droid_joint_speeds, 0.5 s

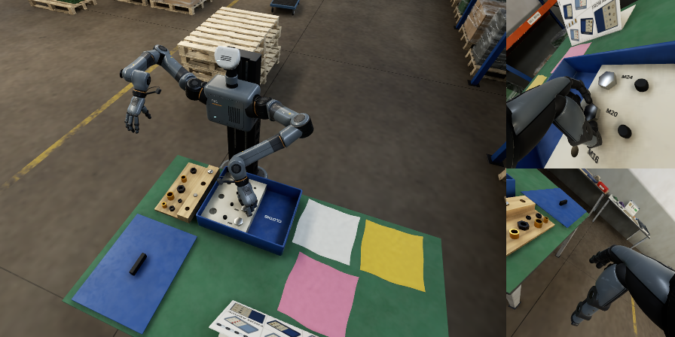R joints 80 129 -63 123 -71 63 -162, 429 -331 1060, 0 0 -100, 100 0 0, 96, tips 17 -13 122, 29 106 123, 6 107 125, -18 107 121. L joints 96 80 -104 117 64 -82 117, 591 322 893, 0 0 -100, -55 -84 0, 22, tips 18 -20 107, 26 -72 109, 6 -44 75, -13 -40 66. Torso joints 535. Base. Camera 1229 587 1985, -61 -23 -76, -38 92 3

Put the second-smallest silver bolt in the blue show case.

[0.00, 0.00, 0.00, 0.00, 0.00, 0.00, 0.00, 0.00, 0.000, 0.000, 0.000, 0.000, 0.000, 0.000, 0.000, 0.000, 0.000, 0.000, 0.000, 0.000, 0.09, 0.05, 0.10, 0.01, 0.12, -0.12, -0.11, 0.77, 0.000, 0.000, 0.000, 0.000, 0.000, 0.000, 0.000, 0.000, 0.000, 0.000, 0.000, 0.000, 0.000, 0.000, 0.000, 0.000]
